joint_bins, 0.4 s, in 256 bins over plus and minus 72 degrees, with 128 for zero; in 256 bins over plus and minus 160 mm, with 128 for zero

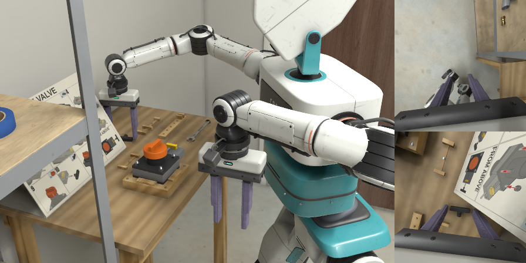R joints 109 63 -122 72 103 -79 120, 497 -501 24, -1 0 -100, 91 -42 -1, 76. L joints 143 56 -122 127 -59 86 -64, 330 230 168, 0 0 -100, 81 -59 0, 50. Torso joints 321. Base. Camera 583 1008 804, -20 -86 -46, -97 24 -2

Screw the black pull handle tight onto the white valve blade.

126 128 128 128 128 130 128 152 128 128 128 128 128 128 128 99 128 128 128 128
